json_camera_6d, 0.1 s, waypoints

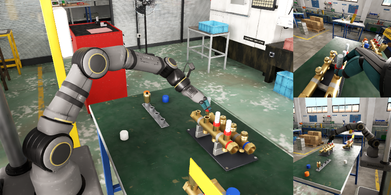R 230 39 909, 59 61 53, 32 43 -85, 10, tips 13 22 104, 13 52 105, 6 38 53. Base. Camera 620, -4 -89 -46
{"arm": {"position": [0.230, 0.039, 0.909], "rotation": [0.742, -0.668, -0.057, 0.319, 0.426, -0.846], "gripper": 0.010, "thumb": [0.013, 0.022, 0.104], "index": [0.013, 0.052, 0.105], "middle": [0.006, 0.038, 0.053]}, "base": [0.000, 0.000, 0.000]}

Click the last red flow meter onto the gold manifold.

{"arm": {"position": [0.230, 0.048, 0.915], "rotation": [0.742, -0.668, -0.055, 0.323, 0.428, -0.844], "gripper": 0.000, "thumb": [0.015, 0.039, 0.100], "index": [0.016, 0.037, 0.100], "middle": [0.006, 0.038, 0.052]}, "base": [0.000, -0.001, 0.000]}
